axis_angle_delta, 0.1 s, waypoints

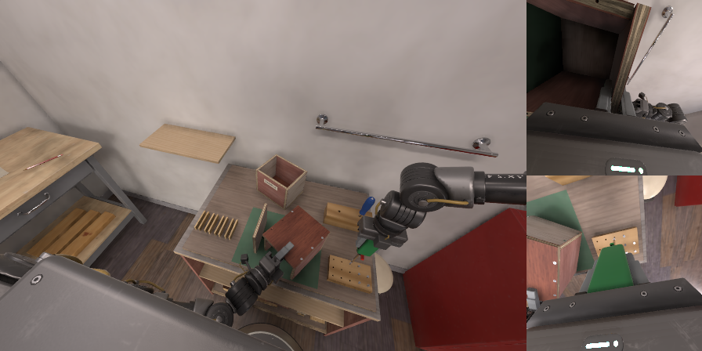R 477 -212 209, 1 1 -100, 2 -100 -1, 42. L 416 23 161, 87 -49 0, 0 0 100, 11. Base. Camera 127 24 807, 66 21 -73, 30 -95 0

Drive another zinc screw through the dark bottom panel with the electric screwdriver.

right position: 0.0 3.2 9.0; rotation: -0.17 0.26 0.95 0.3; gripper: 3.2
left position: 0.0 0.0 -0.2; rotation: -0.83 -0.11 0.54 0.4; gripper: 0.0
base: 0.0 0.0 0.1
